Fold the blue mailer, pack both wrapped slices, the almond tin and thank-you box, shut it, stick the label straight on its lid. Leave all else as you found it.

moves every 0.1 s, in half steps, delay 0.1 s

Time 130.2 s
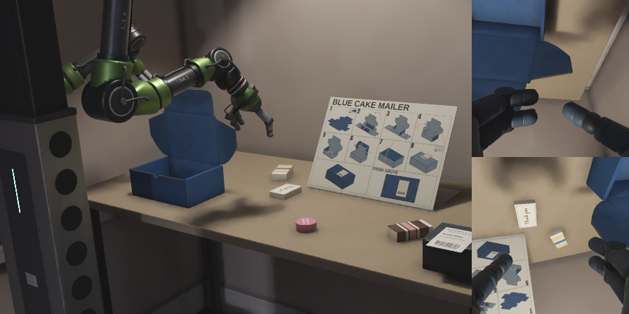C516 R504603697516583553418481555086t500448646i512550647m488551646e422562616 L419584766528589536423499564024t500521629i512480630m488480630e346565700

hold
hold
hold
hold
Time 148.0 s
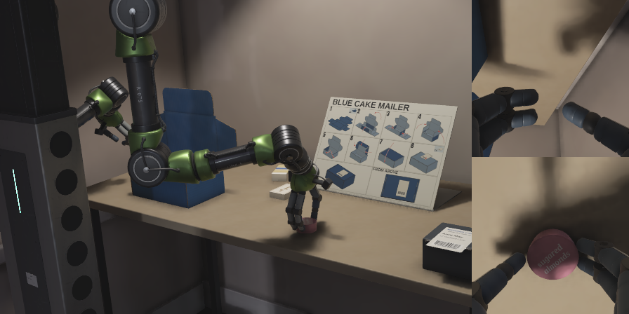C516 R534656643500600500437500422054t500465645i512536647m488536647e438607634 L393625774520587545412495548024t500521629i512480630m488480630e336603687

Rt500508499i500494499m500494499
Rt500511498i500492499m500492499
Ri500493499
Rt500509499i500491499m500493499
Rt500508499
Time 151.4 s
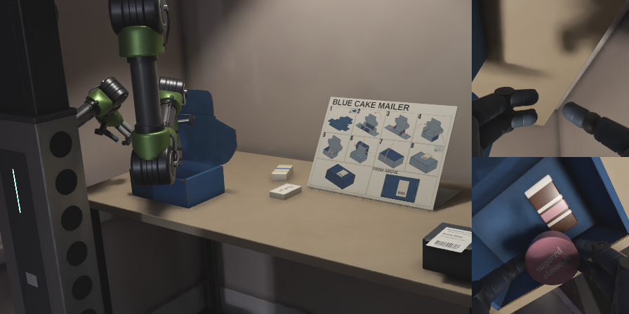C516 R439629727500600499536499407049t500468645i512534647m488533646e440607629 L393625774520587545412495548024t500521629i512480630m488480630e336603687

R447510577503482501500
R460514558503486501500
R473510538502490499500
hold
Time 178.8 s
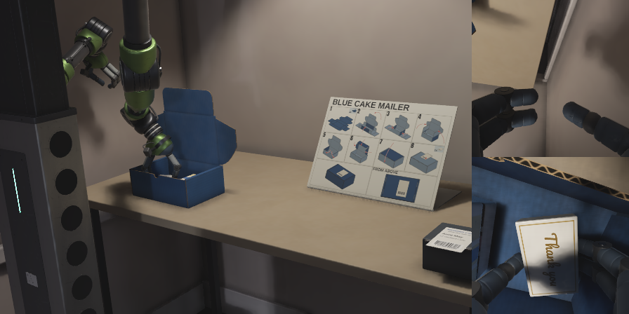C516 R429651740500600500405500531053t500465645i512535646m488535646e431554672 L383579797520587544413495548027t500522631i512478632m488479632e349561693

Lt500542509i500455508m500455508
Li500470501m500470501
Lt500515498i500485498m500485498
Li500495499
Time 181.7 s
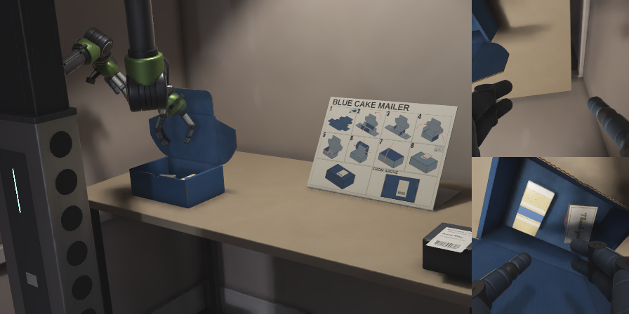C516 R447615732503599516401501513042t500470645i512530646m488530647e439562643 L398586789537586535444490583082t500550646i512451647m488451647e343559685

R601398416530472484500t500501500i500499500m500499500 L589542469509580501500t500489500i500511500m500511500
R599398416529472487500t500504500i500496500m500496500 L588524457509572501500t500489500i500512500m500511500
R606414440528466490500t500498501i500500501m500500501 L583510448509562501500t500488500i500512500m500512500
R610434470529462491500 L573506445507554502500t500497499i500502499m500502499
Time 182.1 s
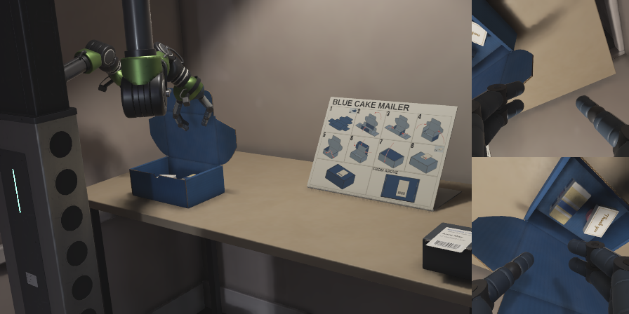C516 R463600721506594533400508497037t500473645i512527646m488527646e441561619 L413593784547586520483486598055t500536646i512465647m488464647e342559684

R608460498526464490500i500501500m500501500 L555512454507542502500t500492498i500506499m500506499
R600484516526470490500t500499500 L540520464504530500500t500498500i500501500m500501500
R580506521522480490500 L522520479t500494499i500505499m500506499
R560522518516488492500 Lt500500501i500502500m500503500
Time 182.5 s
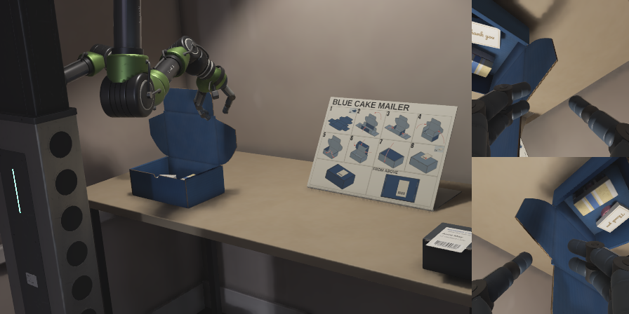C516 R479593720502589546403513479040t500471646i512528647m488528647e433559610 L422595776550586512506483598043t500530645i512470646m488469646e340559685

R536522510511494494500 Lt500496500i500503500m500503500
L500500496500502500500t500501501i500500501m500500501
L499500496
hold
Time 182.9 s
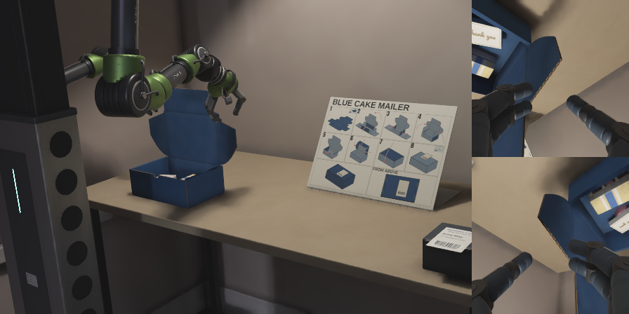C516 R485596722503586551404517476040t500471646i512528646m488528647e430559612 L423596776551586511508483598039t500528645i512472647m488472647e340559685

Lt500501500
hold
R500500500t500504500i500496500m500496500 Lt500495500i500505500m500505500
R497512499t500505500i500495500m500495500 L497510499m500506500
R497522499t500505500m500495500 L497522497500498500500t500495500i500506500m500506500
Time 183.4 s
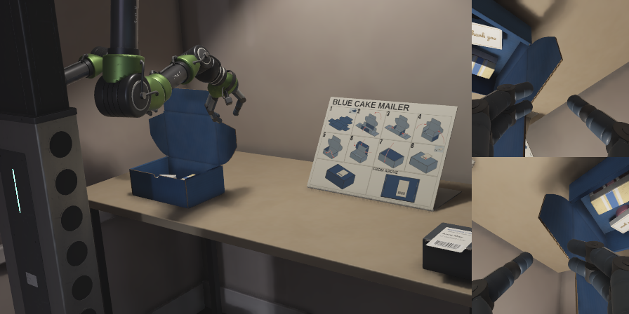C516 R485596722503586551404517476036t500473646i512526646m488526647e430559612 L422596776550586511508483598036t500526646i512474647m488474647e340559684

R497532497t500505500i500495500m500495500 L497532497t500494500i500506500m500506500
R497536497t500505500i500495500m500495500 L497536497t500495500i500506500m500506500
R497536497t500505500i500495500m500495500 L497536497t500495500i500506500m500506500
R497534499t500505500i500495500m500495500 L497536497t500495500i500506500m500506500
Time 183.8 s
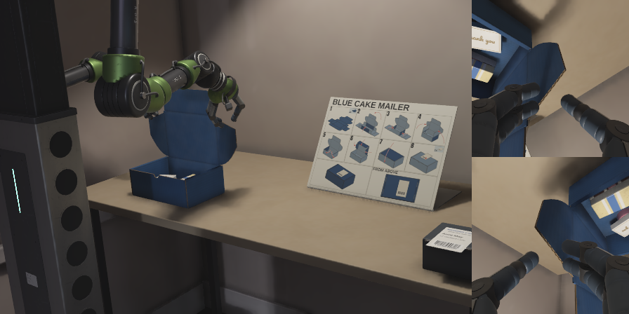C516 R485601722503586551404517476024t500479646i512520646m488520647e430559611 L422601775550586511507483598022t500520646i512481647m488481647e339559684

R497530499t500505500i500495500m500495500 L497530499t500495500i500506500m500506500
R497524499t500505500i500495500m500495500 L499524498t500495500i500506500m500506500
R499518498t500505500i500495500m500495500 L500518500t500494500i500506500m500506500
R499514498501502502500t500505500i500495500m500495500 L499514498t500500499i500506500m500501500
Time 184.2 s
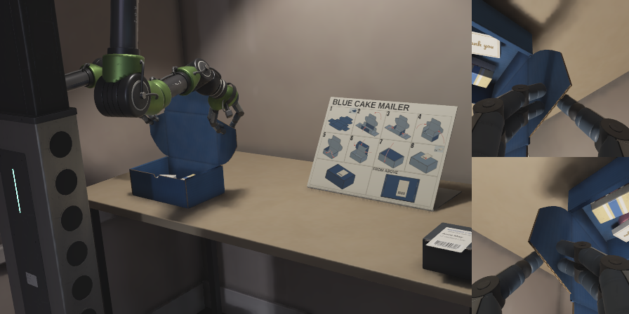C516 R485606722503586552404517476012t500485646i512515646m488514647e430559611 L422606775550586511507483598011t500515646i512488647m488487647e339559684

R497510497t500499500i500495500m500499500 L499512496499498498500t500501499i500506499m500500499
R494508496501506504500i500495500m500501500 L495510493497494499500t500498499i500503499m500503499
R488508490500512506500t500499499i500495500 L491508486493488498500t500488496i500506497m500509497
R479506484500520511500i500495500 L487506477489480498500t500480491i500511494m500515494
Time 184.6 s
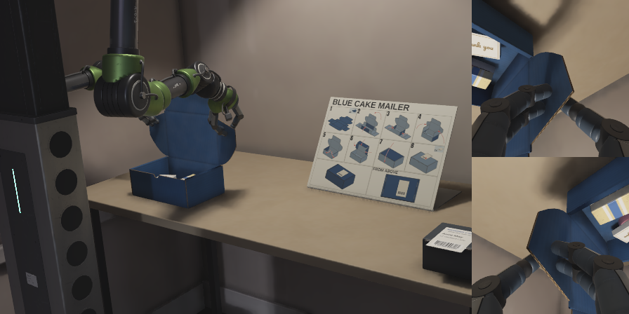C516 R485608722503585552404516478009t500484646i512509647m488513647e430559611 L422608775551585512506483598007t500515646i512493646m488488647e339559684

R468506478501536521500t500506498i500498499m500496499 L484506463479464495500t500476488i500515492m500520491
R457504477503552531500t500514495i500493496m500490496 L485506454471448491500t500480490i500511494m500521491
R450506480505564537500t500521490i500488493m500484493 L489508447466434489500i500511494
R445508484506568538500t500520490i500489494m500485493 L493510445464430488500
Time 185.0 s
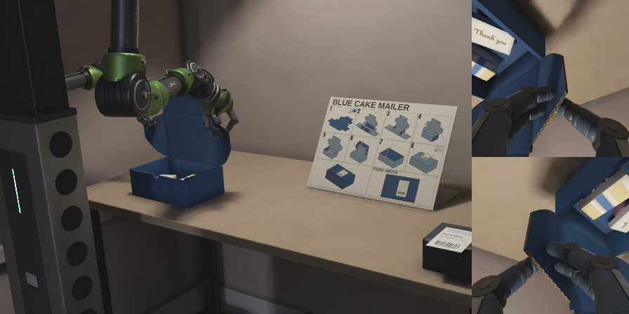C516 R480609718503585552400505498001t500488644i512503644m488511646e431558608 L419609769551585511487495599000t500509644i512497644m488490646e336558682

R445508490508564533500t500519491i500490495m500484493 L499510445467434487500i500512494
R445508497507556530500t500517491 L506512447472442487500
R446508505508550527500i500489494 L514512450474448488500
R451508512507544525500i500488494m500487494 L519512454476454487500
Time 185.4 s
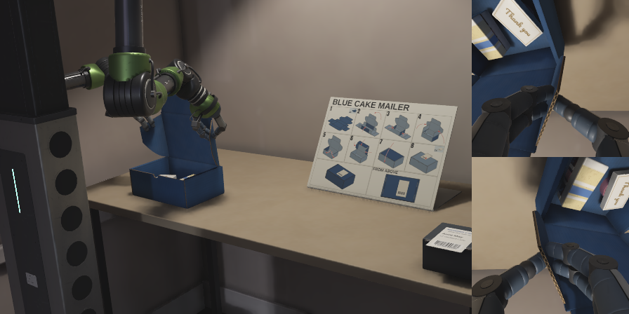C516 R471610716506584554406487531000t500491643i512503644m488508645e435558607 L419610761552584515454513588000t500508643i512496644m488492646e330557684

R455508517509542524500t500516492i500486492m500488494 L523510459478456487500t500484492i500515492m500515492
R460508519508540523500 L525510463479460489500
R465506521508536521500i500483491m500491496 L528510471481464490500t500485493i500518490m500514493
R472504523505530519500 L526508478482468492500
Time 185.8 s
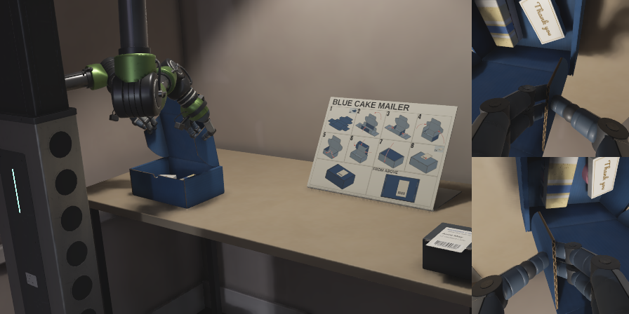C516 R465611718509582556418474551000t500491643i512506645m488505644e438559610 L422611754554582518436526573000t500508642i512494645m488494645e328557688

R479504518503520514500t500515493i500481489m500493496 L520506486486478492500i500520489m500512494
hold
Ri500479487m500494497 Lt500486494i500522488m500511495
hold
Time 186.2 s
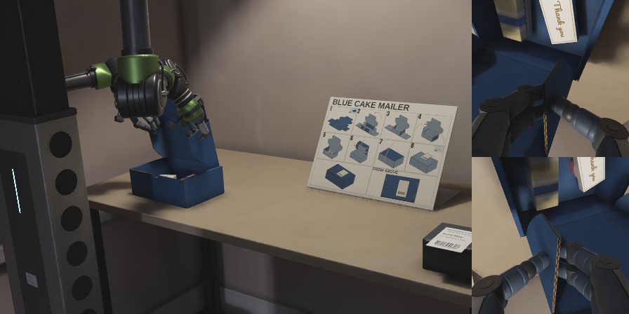C516 R462611720510582557426468560000t500491643i512507646m488504643e440560613 L424611752555581520429533562000t500508642i512492646m488495645e330558691

R496502506501498502500 L506504498i500523487m500510495
hold
R495502504i500477486m500495498 L503504497500502500500
R490506495505498496500 L497508491506506498500i500524486
R482514485510500488500 L487516481514508493500
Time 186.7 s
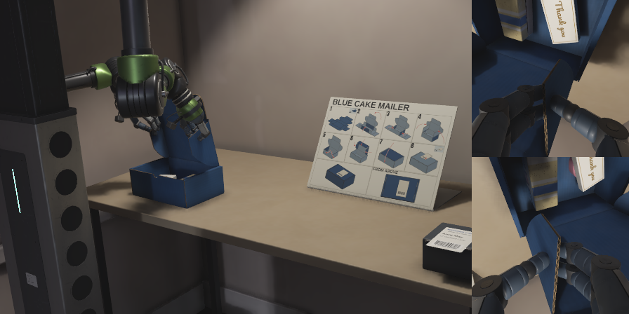C516 R462611720511582557427468560000t500491643i512507646m488505644e440560613 L424611752555581520429533562000t500508642i512492646m488495645e330558691

R472528472515500477500 L474530471526508488500
R465544462520498469500 L466546461534506483500
R461558457524496461500t500514494i500476485m500495498 L461560459542506482500t500487495i500525485m500509496
R462568456525496457500 L462572461546506481500
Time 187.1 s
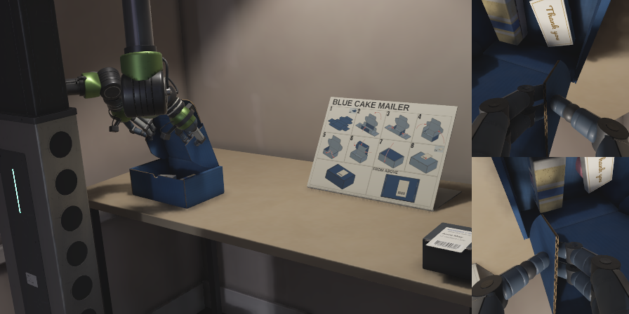C516 R459616716521575563424472559000t500491642i512507646m488505644e443558607 L420616748560574529432528568000t500508642i512493646m488495645e321555690

R470572460523494453500 L465576468549506482500
R479572465523494453500 L468576478549506482500
R488568473520496456500 L474570486545504483500i500525484
R492560479518498463500i500476484m500496498 L480562492539502485500
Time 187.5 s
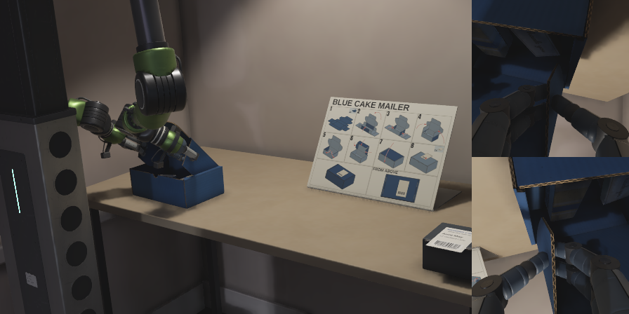C516 R455626709537558572418485555000t500491643i512506646m488505644e453557606 L414626744567558546435515575000t500508643i512494646m488495645e312552700

R496546484513498472500 L486548497532502488500
R500532487509498479500 L489534500523502494500
R502520493504498488500 L494520502
L496510501506500500500
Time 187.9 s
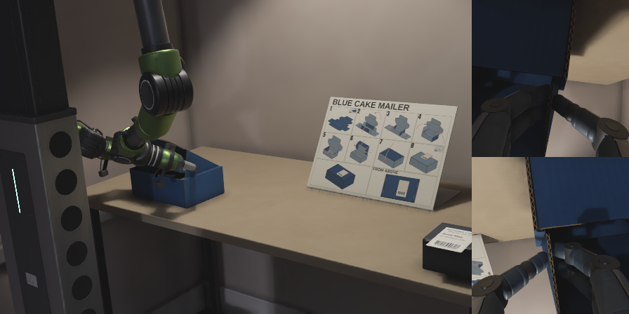C516 R455632706545545577416494553000t500491643i512505645m488506644e455559613 L411633744571545555437506577000t500509643i512495645m488494645e316554709

Rt500513495m500494498
R501504497497500499500
Rt500512495i500476483 Li500524483m500509496
hold
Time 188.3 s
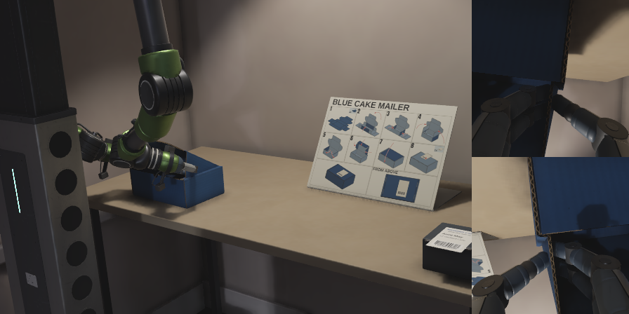C516 R455633706546544577416495553000t500492643i512506645m488507644e454559614 L411634744571543556437505577000t500508643i512495645m488494645e317554710

hold
R500500500500500500500 L500500500500500500500
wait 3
R500500500500500500500 L500500500500500500500
Lt500487495m500508497
hold
hold
Rt500511496i500476485m500495499 Lt500488495i500523485
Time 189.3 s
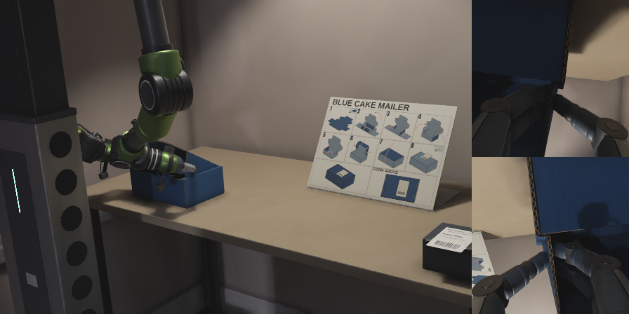C516 R455633706547543577416495554000t500492643i512506645m488507645e454559614 L411634744571542556436505577000t500509644i512495645m488494645e317554711

Rt500505498i500488493m500497499 Lt500494498i500512494m500504499
Rt500500499i500501500m500500499 Lt500501500i500499500m500499500
Rt500499500i500502500m500502500 Lt500502500i500499500m500499500
Rt500497500i500502500m500503500 Lt500503500i500498500m500498500
Rt500496500i500503499m500504500 Lt500504500i500497499m500497500
Rt500489501i500512500m500510501 Lt500509501i500489500m500490500
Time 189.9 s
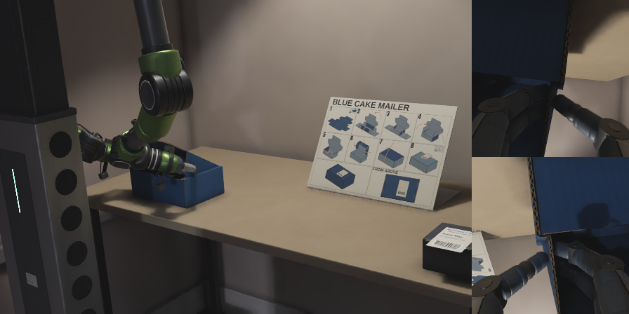C516 R455633706547543577416495554003t500489643i512509645m488509645e454559614 L411634744571543556436505577003t500511644i512492646m488491646e317554710

Rt500489502i500514501m500512501 Lm500490500
Rt500491502m500510501 Li500492501m500492501
Rm500506501 Lt500503501
Rt500497501m500503501
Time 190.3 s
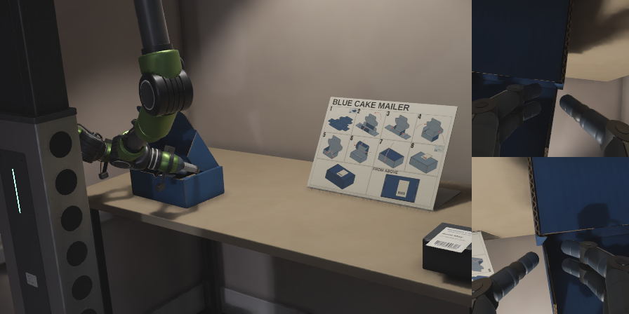C516 R455633706547543577416495554026t500478645i512521646m488521646e454559614 L411634744571543556436505577021t500519645i512482646m488482646e317554710

R499500498498500501500 L499500498501498502500i500499500m500499500
R499502496 L499500496500496504500m500499500
R491498488496498501500 L493496492503492508500
R483490478 L487488481505484509500
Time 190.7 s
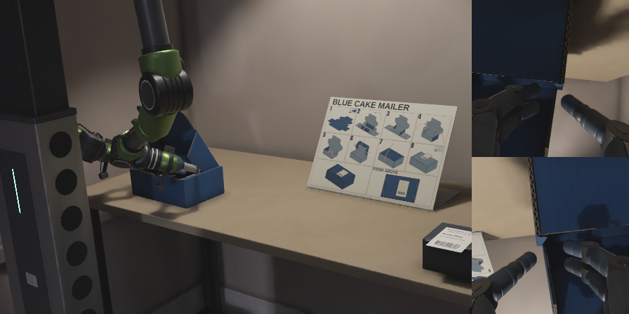C516 R455633706546544577416495554030t500476646i512523646m488523647e454559614 L411634744570544557436504576023t500521645i512481646m488480646e318554711

R472480465 L474478471509476512500
R465470451 L464468460511470513500
R474466448506498504500 L452470469503470514500
R494464455516492513500 L446478486486476514500
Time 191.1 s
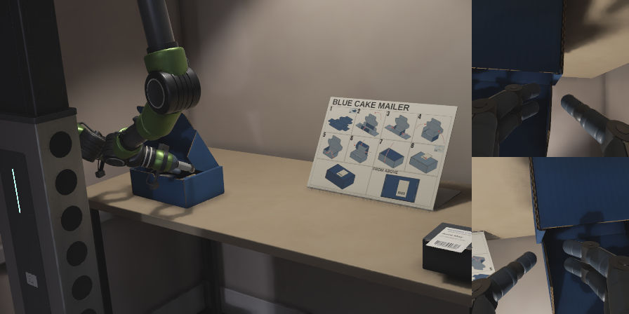C516 R451630701546545577415495553030t500476646i512523646m488523647e458558614 L407630740560545566427497568023t500521645i512481646m488480646e321555717

R516464468524488523500 L448488509468480512500
R530464478529484532500 L455494523459484509500
R536460482530484536500 L466488530454484502500
R535456480530484540500 L479476535451484495500
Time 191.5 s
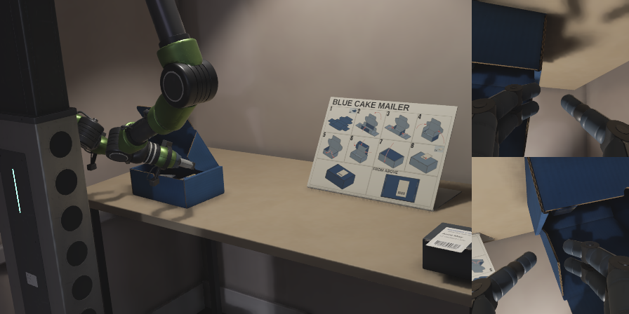C516 R452624696535540584414479546030t500476646i512523646m488523647e469554608 L399629741549559564420502559023t500521645i512480646m488480646e316553718

R530448478528488541500 L491458544455482487500
R525444476526492542500 L501438555459480481500
R521440477524500542500 L512422568464476477500
R522440483520510544500 L522412582468472476500
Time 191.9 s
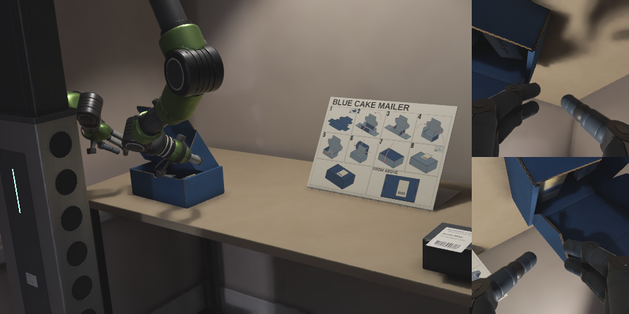C516 R457617693522533592419454536030t500476646i512523646m488523647e473545591 L397623747547571552415521548023t500521645i512480646m488480646e307549698

R524442495515520541500 L534412586466470476500
R526448507510528539500 L545418581464472477500
R525452521506532538500 L555428569461476480500
R522456530499534539500 L566438552457482482500
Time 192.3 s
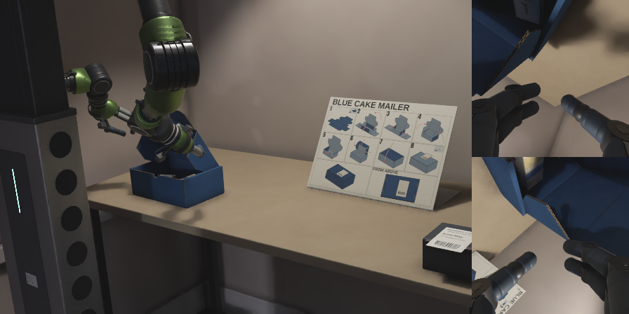C516 R461608692525531592436434539030t500476646i512523646m488523647e463539577 L403610759549574546413539529023t500521645i512480646m488480646e319552680

R514450538498532541500 L576444538453488481500
R502440540499528543500 L583446523451494482500
R487420541501522544500 L588448514451498482500
R470400539507518547500 L591454509453498481500
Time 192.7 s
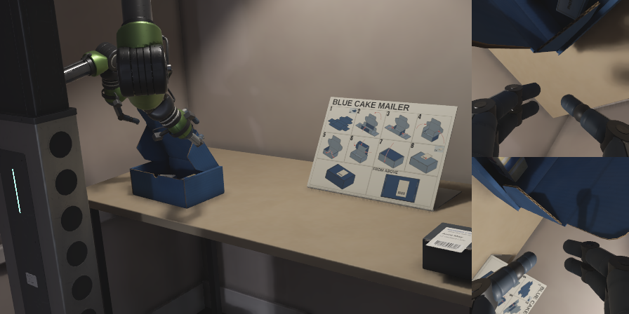C516 R463600697532538587460423549030t500476646i512523646m488523647e448541575 L415601765554579530416553511023t500521645i512480646m488480646e336559686

R456388538509516548500 L591470511453494481500
R443390536511516547500 L591494515453488481500
R437406538510520545500 L591526522453482483500
R434432541505526543500 L593558527457478486500
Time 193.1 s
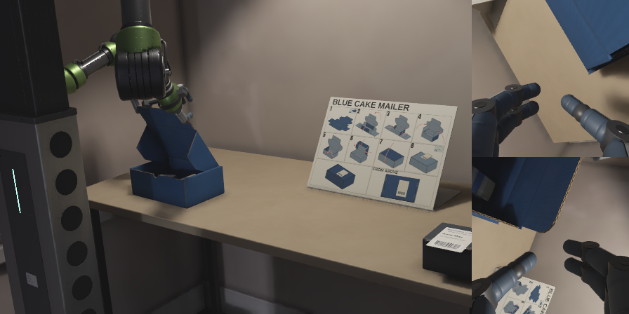C516 R457583703531542585486414548030t500476646i512523646m488523647e447543578 L430597766561578512422562493023t500521645i512480646m488480646e350562699

R436458547500530540500 L594584525458476490500
R436480551494534536500 L595600520459478492500
R435496556490538531500 L597608509457482494500
R432506557487540528500 L597608498458484496500
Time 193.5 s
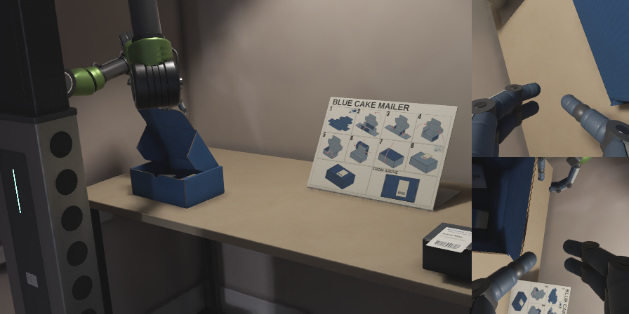C516 R447577711535549580513413548030t500476646i512523646m488523647e452551591 L445610770564576502428562469023t500521645i512480646m488480646e361562710

R427510555485542523500 L600606487457488499500
R421512553482544520500 L600600476455488500500
R425516545482540515500 L595592469458490501500
R436522534485534510500 L584582462460490500500
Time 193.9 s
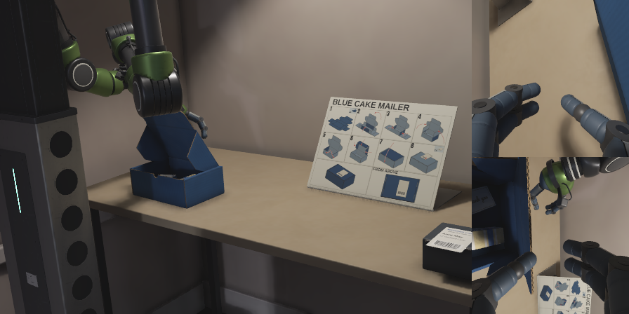C516 R436579719545560566535420549030t500476646i512523646m488523647e449559613 L461627768566574488431553450023t500521645i512480646m488480646e374558723

R453522522489522506500 L567570462467492502500
R474516510 L547562466474492503500
L528546472484494502500
L513528482
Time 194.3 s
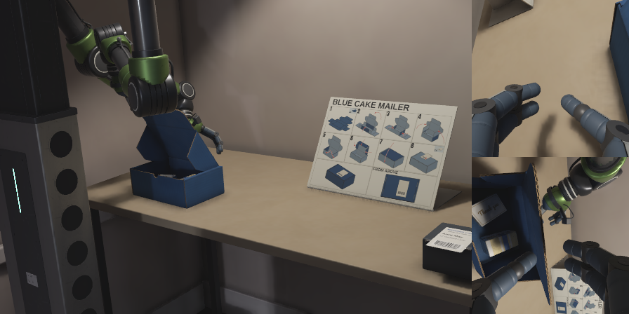C516 R429582723550565557543424549030t500476646i512523646m488523647e444562627 L472638763566572478433542438023t500521645i512480646m488480646e389550734

hold
L499504496498500501500
R497500499
R497500499500502500500
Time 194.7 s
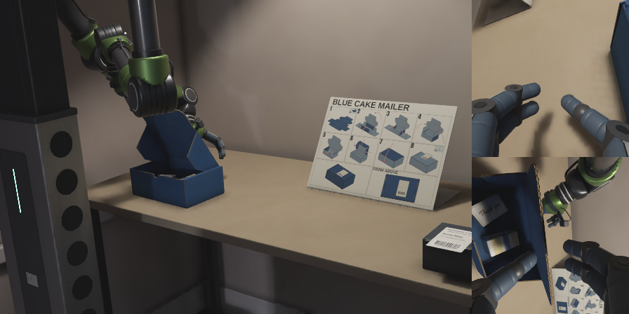C516 R429582723550565556544424549030t500476646i512523646m488523647e444562627 L473641762566571477434540437023t500521645i512480646m488480646e393547738

hold
hold
R499498498500500500500
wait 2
L499496498
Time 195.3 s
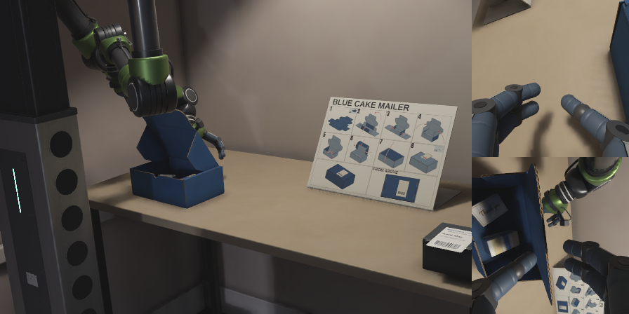C516 R429582723551566556544424549030t500476646i512523646m488523647e444562627 L473641762566571476434540437023t500521645i512480646m488480646e394547738

hold
hold
hold
R503502501t500504500i500497501m500496500 L494498489
R508506505498500501500t500505500i500496501m500495500 L489498483
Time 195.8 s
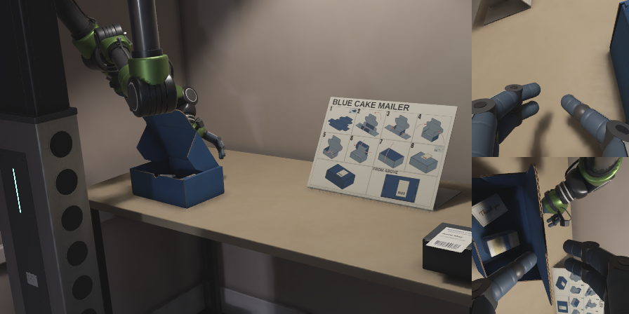C516 R429582723551566556544425549030t500476646i512523646m488523647e444562627 L473641762566571476434540437023t500521645i512480646m488480646e394547738

R513520512t500505500i500495500m500495500 L485498478
R517532517t500505500i500494500m500495500 L486498480
R517538517t500505500i500494500m500495500 L488498485
R514536516t500505500i500495500m500495500
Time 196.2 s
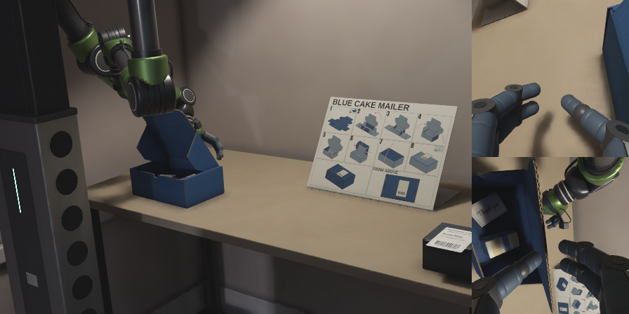C516 R431586725550566555544425549017t500482646i512517647m488517647e444562628 L471641759566572476434540437023t500521645i512480646m488480646e390550735

R510528511505500496500t500505500i500494500m500495500
R507518506510500492500t500505500i500494500m500495500
R502512499518500485500t500505500i500494500m500495500
R496508495526500478500t500505500i500494500m500495500
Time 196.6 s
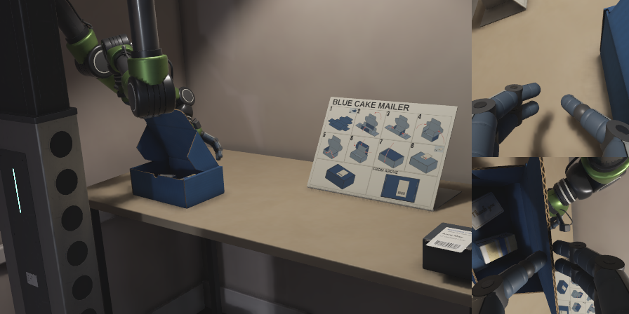C516 R433590727552564557543423547005t500488646i512510647m488511647e444562627 L471641758566571476434540437023t500521645i512480646m488480646e389551733

R491512488532500471500t500505500i500495500m500495500
R486518484535500468500t500506497i500494497m500495498
R482524479537500467500t500518490i500484492m500486493
R482526479539500466500t500528481i500475485m500477486
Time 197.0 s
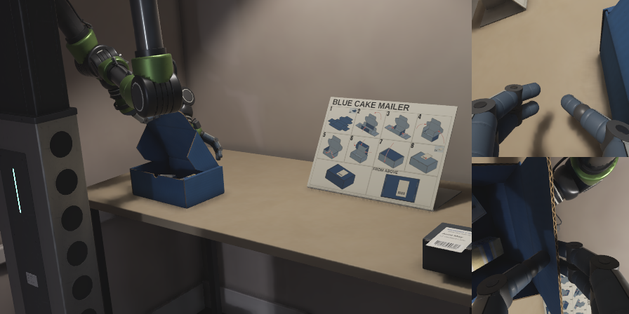C516 R432592726561545566530411533000t500491645i512508648m488509647e447561622 L471641758566571476434540437023t500521645i512480646m488480646e389551733

R481532477545500460500t500530480i500473484m500474485
R481536477551500453500t500528481i500472484m500474485
R479546478554498450500t500527482
R482552479554498450500i500472483m500473484
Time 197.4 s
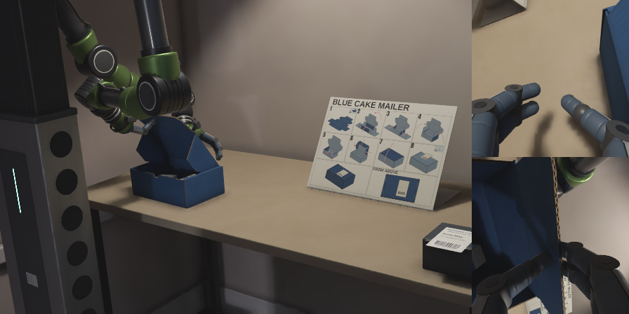C516 R430596723568514572509401510000t500494643i512508647m488508647e452561622 L471641758566571476434540437023t500521645i512480646m488480646e389551734

R483556483549498454500i500471483
R487562488543498461500
R494566496535498468500 Lt500501500
R503568503526498478500t500525484i500471482
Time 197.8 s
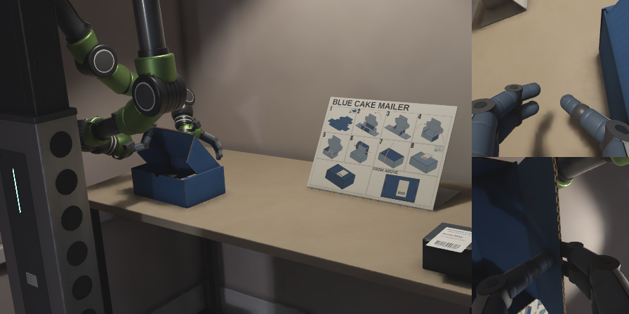C516 R427604720566478572485402484000t500495643i512508647m488509647e449562628 L471640758566571476434540437022t500520645i512480646m488480646e389550734

R512568510516500486500 Lt500502500
R519564516
R524556523500502500500 L497502497500500500500t500503500
R524546525493502505500t500527483i500473484m500475486
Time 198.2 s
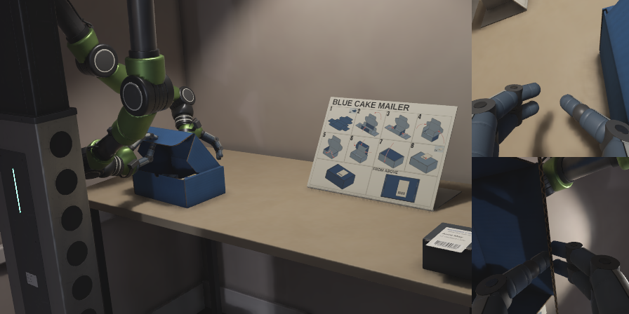C516 R428614721563465569477406474000t500493644i512507646m488507645e440562634 L471640759566571476434540437022t500520645i512480646m488480646e390550734

R520532520
R513518512493500505500t500529481i500475486m500477488 Lt500503500
hold
Lt500503501
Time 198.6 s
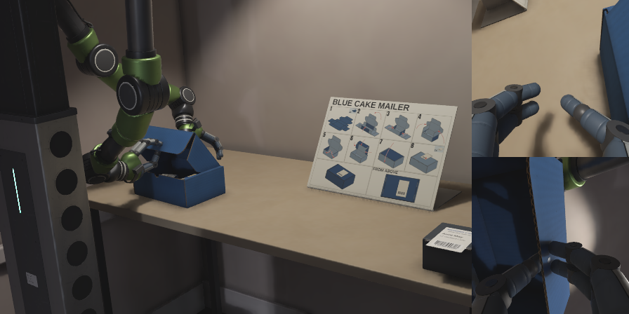C516 R430618724563467570478406475000t500491645i512506646m488507645e437562637 L471640759566571476434540437023t500520645i512480646m488480646e390550734

hold
Lt500504501
hold
R499498498492502507500t500517491i500486494m500488495
R490484491484504514500t500501500i500499500m500499500
R476464477472506528500t500499500i500501500m500501500 Lt500502500
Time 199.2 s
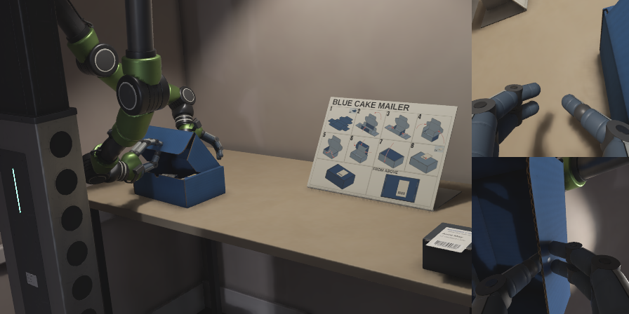C516 R430618724563467570478405476000t500491646i512506646m488507645e438562637 L471640759566571476434540437024t500522646i512480646m488480646e390550734

R461442459459504539500t500498499i500503500m500503500
R452422450450502548500t500497499i500504500m500504500
R451404448443500553500t500492500i500509500m500509500
R465392462440498556500t500485500i500517500m500517501
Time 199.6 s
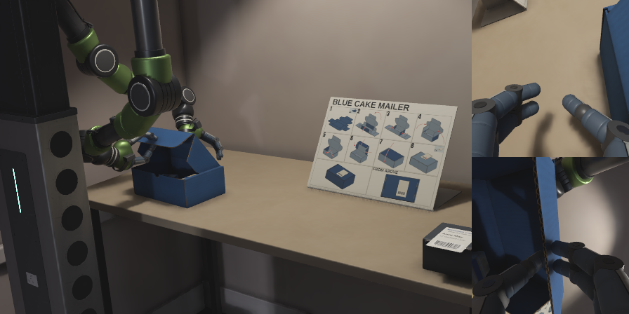C516 R426612719569491572494400493004t500488645i512510646m488510645e447562629 L471641759566572476433540437025t500522646i512480646m488480646e390550734

R486386486438498557500t500480500i500521500m500521501 Lt500500499
R511396513440498556500
R534420541445498552500i500509500
R545452552455498545500
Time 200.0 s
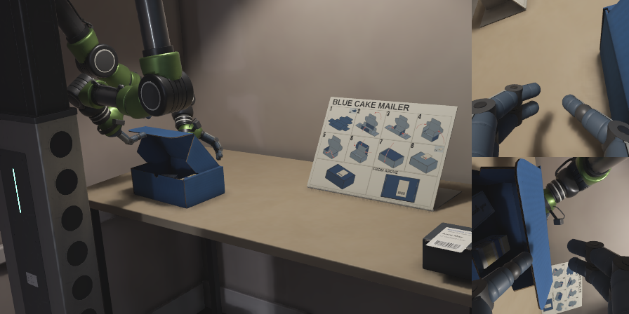C516 R423597716565535567524406526043t500469646i512529646m488530647e453561623 L471641758566572476433540437025t500522645i512480646m488480646e390550734

R545478552468500533500 Lt500500501
R535492538479500523500
R521498522
hold
